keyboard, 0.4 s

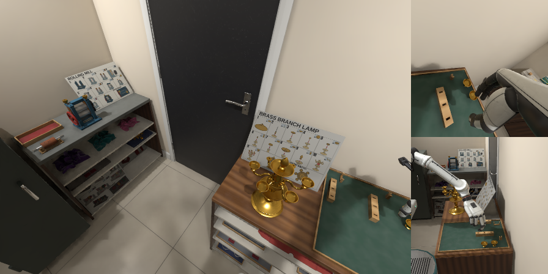R 798 675 317, -3 100 -1, 100 3 6, 50, tips 21 31 177, 33 102 178, 9 103 178, -14 57 94, -30 56 85. Base. Camera 1591, 0 67 75, 100 0 0

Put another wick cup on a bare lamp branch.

> d60 f39 s3 q4
